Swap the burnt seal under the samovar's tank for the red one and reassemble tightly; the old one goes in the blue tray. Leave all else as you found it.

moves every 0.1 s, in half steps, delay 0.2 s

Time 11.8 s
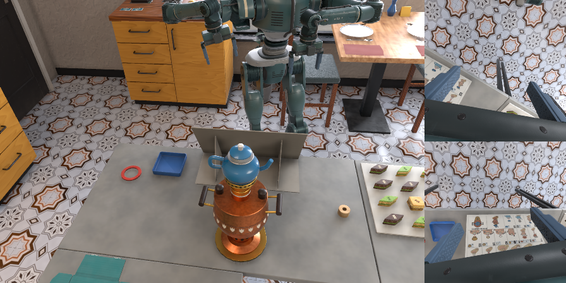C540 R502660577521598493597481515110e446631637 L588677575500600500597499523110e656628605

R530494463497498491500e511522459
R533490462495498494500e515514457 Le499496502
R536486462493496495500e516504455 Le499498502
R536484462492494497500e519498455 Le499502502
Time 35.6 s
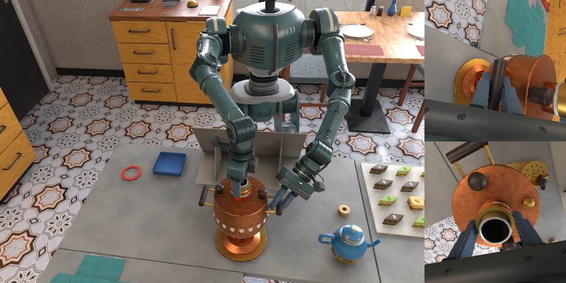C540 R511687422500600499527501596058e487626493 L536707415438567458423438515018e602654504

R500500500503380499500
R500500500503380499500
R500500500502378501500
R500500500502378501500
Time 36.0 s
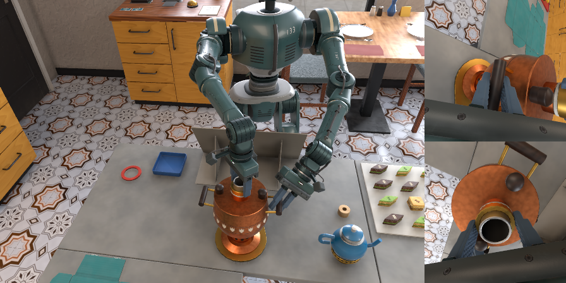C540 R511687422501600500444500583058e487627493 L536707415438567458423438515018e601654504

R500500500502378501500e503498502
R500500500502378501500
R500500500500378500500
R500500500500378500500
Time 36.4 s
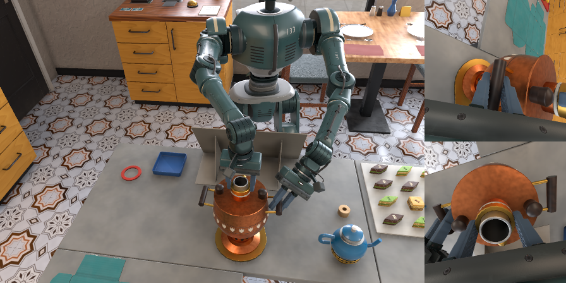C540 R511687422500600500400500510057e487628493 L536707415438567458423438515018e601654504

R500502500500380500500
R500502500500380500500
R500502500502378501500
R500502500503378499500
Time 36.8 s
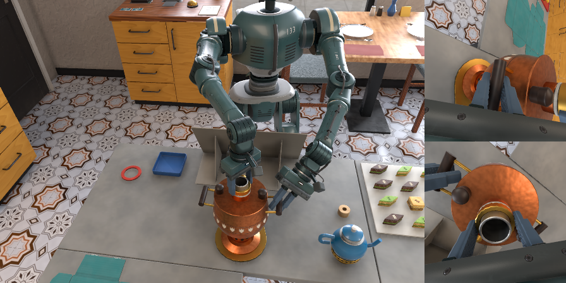C540 R511687422500600500428500430057e487628493 L536707415438567458423438515018e601654504

R500502500503378499500
R500502500503378499500
R500502500503380499500
R500502500504380501500
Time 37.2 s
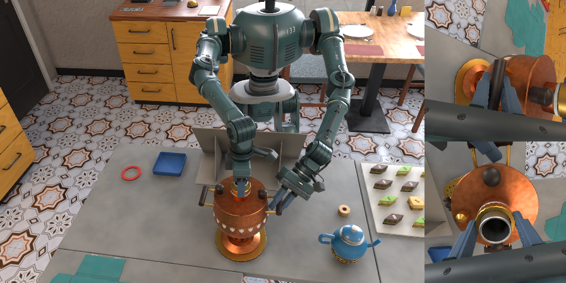C540 R511687422500600499508499400057e486629493 L536707415438567458423438515018e601654504

R500502500503378502500
R500502500502378501500
R500502500502378501500
R500502500502386501512
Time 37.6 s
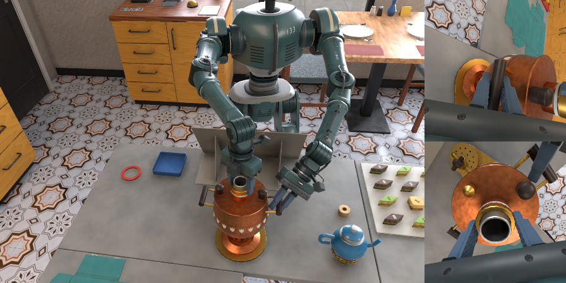C540 R511687422500600499581499442057e485630493 L536707415438567458423438515018e601654504

R500502500502428501500
R500500500502472501500
hold
R500500500500508500500
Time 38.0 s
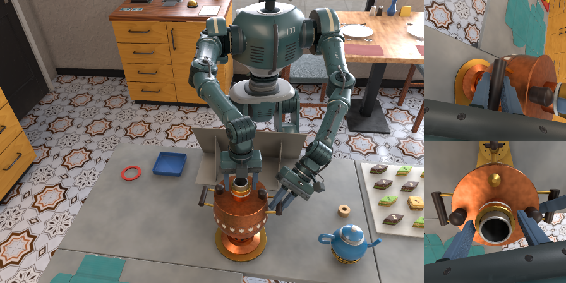C540 R511687422500600500600500503069e485631493 L536707415438567458423438515018e601654504

R500500500500548500500e506490499
R500500500499590502500
R501498498499612502500
R500500500500616500500
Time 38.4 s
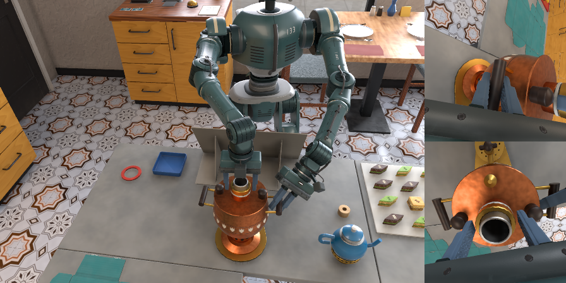C540 R511687422500600500598500481069e486630493 L536707415438567458423438515018e601654504

R500500500500616500500
R500500500497616501500
R500500500497616501500
R500500500498618499500
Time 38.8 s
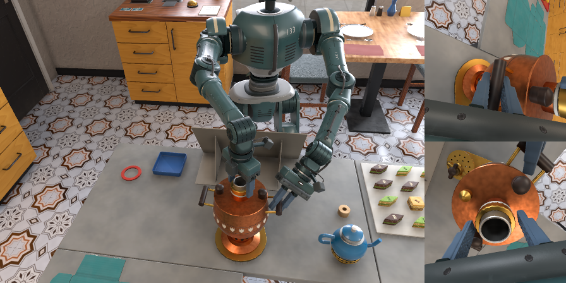C540 R511687422500600500553501415069e487629493 L536707415438567458423438515018e601654504

R502500501500618500500
R500500500500616500500
R500500500499616502500
R500500500499616502500
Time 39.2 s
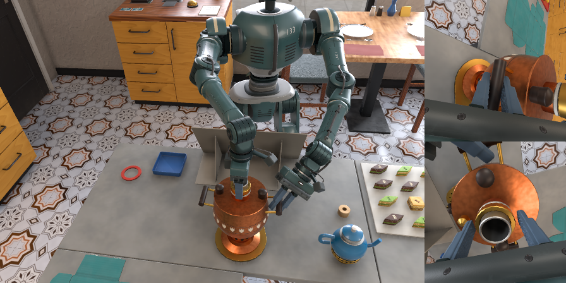C540 R511687422500600500472500404069e487629493 L536707415438567458423438515018e601654504

R502500501497616501500
R500500500498616499500
R498500499500616500500
R501500498500616500500
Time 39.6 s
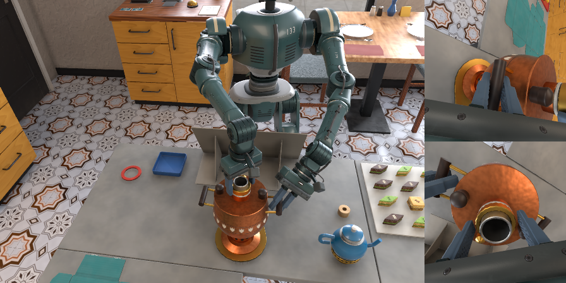C540 R511687422500600500410500457069e487629493 L536707415438567458423438515018e601654504

R502500501499616502500
R500500500499616502500e503490502
R500500500499616502500
R501498498497616501500
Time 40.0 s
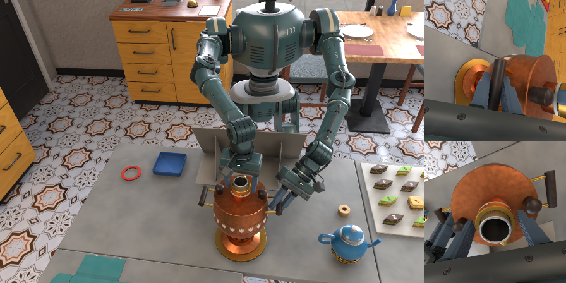C540 R511687422500600501408500538069e487628493 L536707415438567458423438515018e601654504

R500500500498616499500
R498500499500618500500
R500500500500618500500
R502500501499608502460
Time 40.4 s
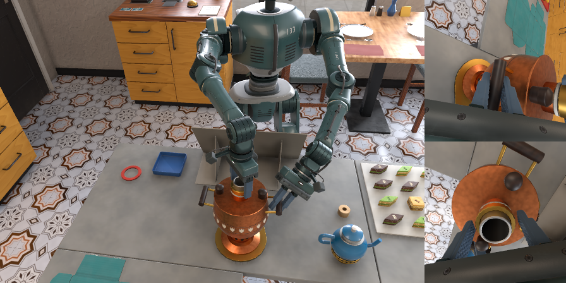C540 R511687422500600500466500594069e487627493 L536707415438567458423438515018e601654504

R500500500499570502460
R500500500500528500460
R500500500500504500460
R500500500500500500490
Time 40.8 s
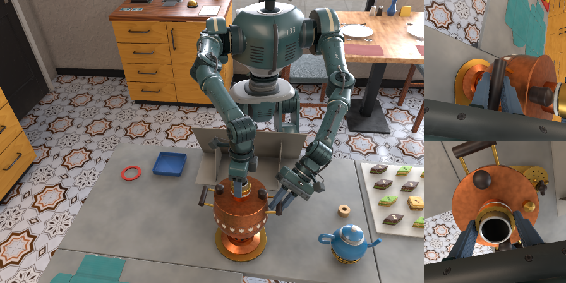C540 R511687422500600500528500596058e488626493 L536707415438567458423438515018e601654504

R500500500500500500490
R500500500500500500490
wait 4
R500500500501452498500
R500500500501406498500
R500500500501386498500
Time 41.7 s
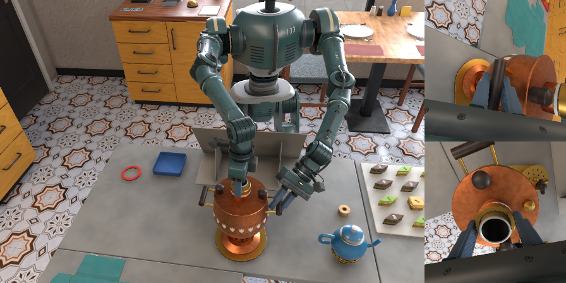C540 R511687422500600500529500596058e488626493 L536707415438567458423438515018e601654504

R500500500503384499500
R500500500503384499500
R500500500503384499500
R500500500503384499500
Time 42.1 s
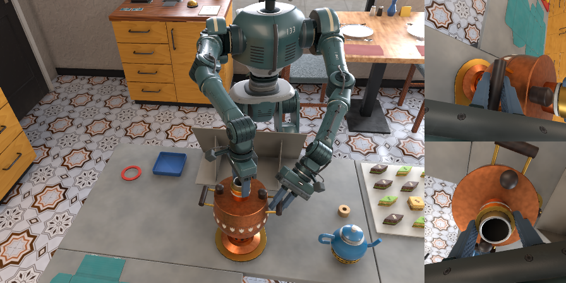C540 R511687422500600500457500590057e487627493 L536707415438567458423438515018e601654504

R500500500502384501500
R500500500502382501500
R500500500502384501500
R500500500502384501500e508498498
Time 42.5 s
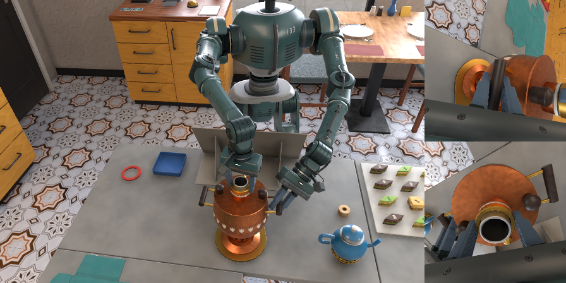C540 R511687422501600500404501528057e486628493 L536707415438567458423438515018e601654504

R500500500502382501500
R500500500502382501500
R500500500502384501500
R500500500502384501500
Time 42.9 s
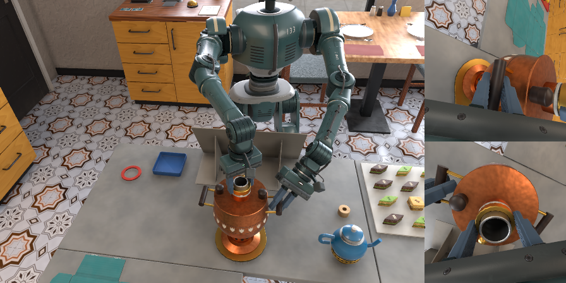C540 R511687422501600500415501447057e486628493 L536707415438567458423438515018e601654504

R500500500502384501500
R500500500502384501500
R500500500502384501500
R500500500502382501500
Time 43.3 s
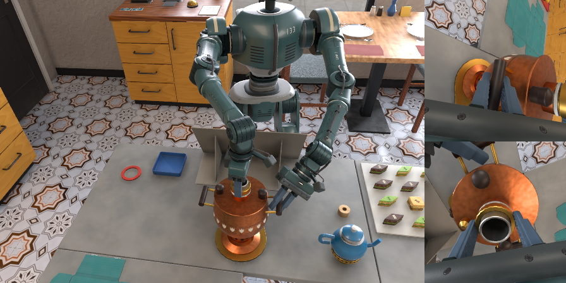C540 R511687422500600500482500402057e486629493 L536707415438567458423438515018e601654504

R500500500502382501500
R500500500502382501500
R500500500502384501500
R500500500502384501500
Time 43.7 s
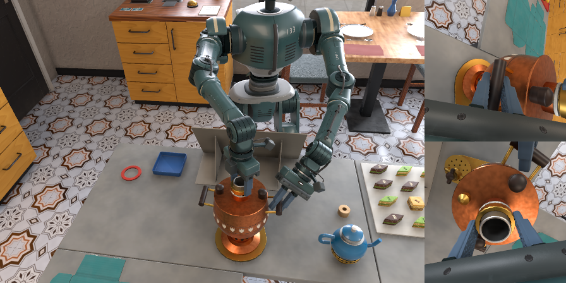C540 R511687422500600499561499421057e486629493 L536707415438567458423438515018e601654504

R500502500502392501512
R500502500502428501500
hold
R500500500502496501500
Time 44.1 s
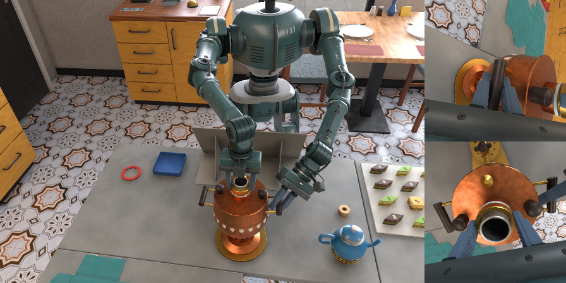C540 R511687422501600499600499491061e485630493 L536707415438567458423438515018e601654504

R500500500502508501500
R500500500500546500500
R500500500500590500500
R500500500499612502500
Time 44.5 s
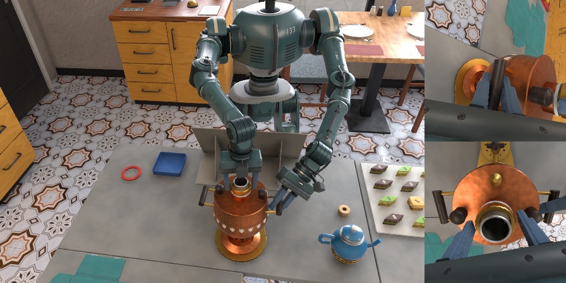C540 R511687422500600500600500501069e486630493 L536707415438567458423438515018e601654504

R502500501499616502500e504490501
R500500500497616501500
R500498500498616499500
R500500500500616500500
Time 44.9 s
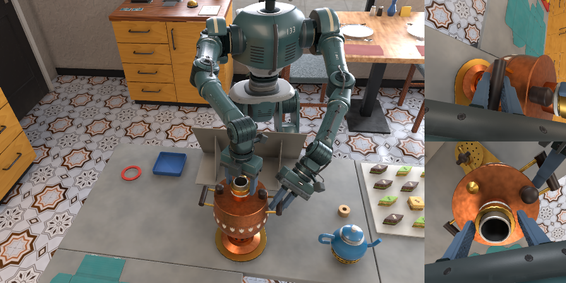C540 R511687422499600500576501435069e486630493 L536707415438567458423438515018e601654504

R500500500500618500500
R500502500499616502500
R498500499497616501500
R500500500497616501500
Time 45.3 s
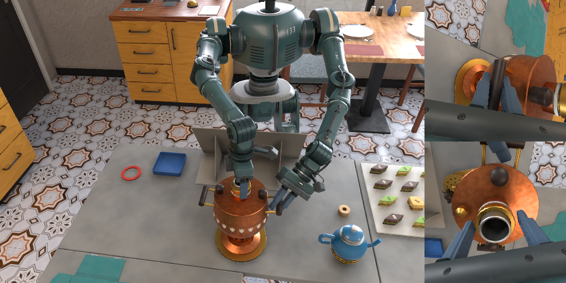C540 R511687422500600501502501400069e487629493 L536707415438567458423438515018e601654504

R500500500500618500500
R500500500500616500500
R502500501499618502500
R500500500497616501500
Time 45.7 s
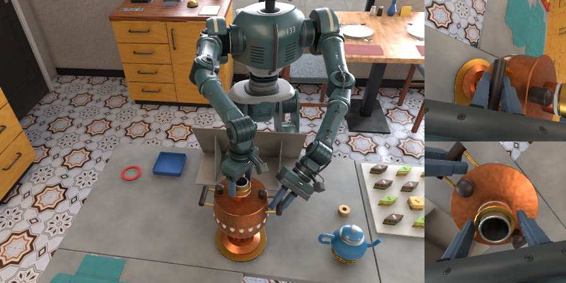C540 R511687422500600500428500431069e487629493 L536707415438567458423438515018e601654504

R500500500497616501500
R500500500500616500500e505490503
R500498500500618500500
R501498498499618502500
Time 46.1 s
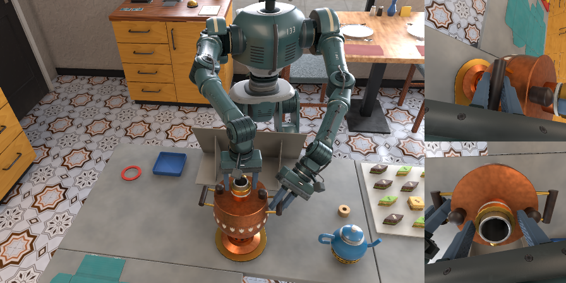C540 R511687422500600500400500508069e487628493 L536707415438567458423438515018e601654504

R500500500499616502500
R500500500498616499500
R500500500498618499500
R500500500500618500500
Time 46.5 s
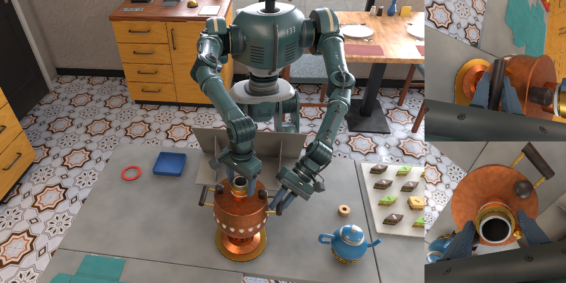C540 R511687422500600500439500579069e488627493 L536707415438567458423438515018e601654504

R500500500499610502460
R500500500499570502460 L500500500
R500500500500526500460
R500500500500504500490
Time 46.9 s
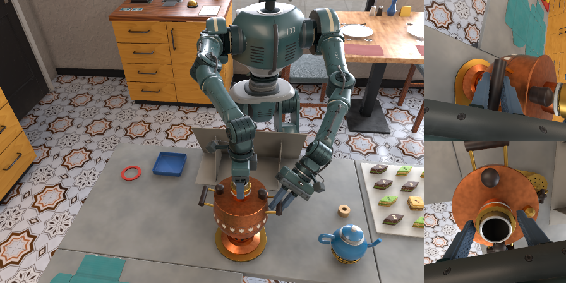C540 R511687422500600500517500598064e488626493 L536707415438567458423438515018e601654504

R500500500500500500490
R500500500500500500490
hold
hold
hold
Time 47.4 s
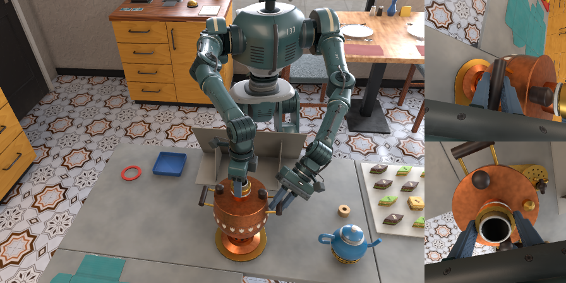C540 R511687422500600500529500596058e487626493 L536707415438567458423438515018e601654504

hold
R500500500501452498500
R500500500501406498500
R500500500503384499500
R500500500503384499500
R500500500503384499500
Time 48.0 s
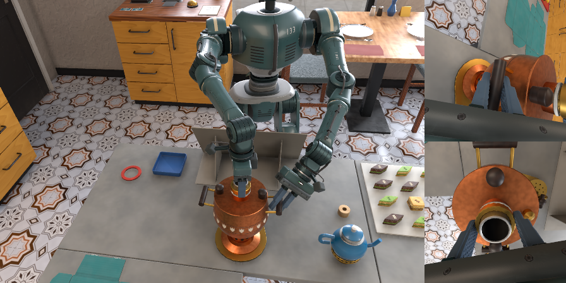C540 R511687422500600500487501599058e487626493 L536707415438567458423438515018e601654504

R500500500503382499500
R500500500502384501500
R500500500502384501500
R500500500502384501500
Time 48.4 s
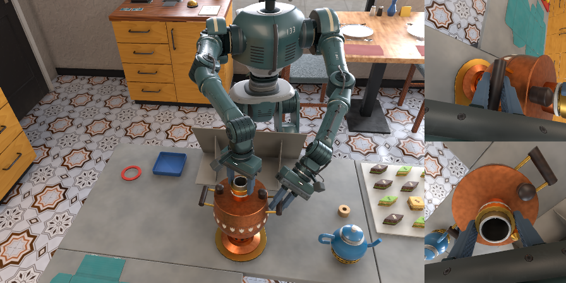C540 R511687422501600500417501556058e487627493 L536707415438567458423438515018e601654504

R500500500502384501500
R500500500502384501500
R500500500502382501500
R500500500502382501500
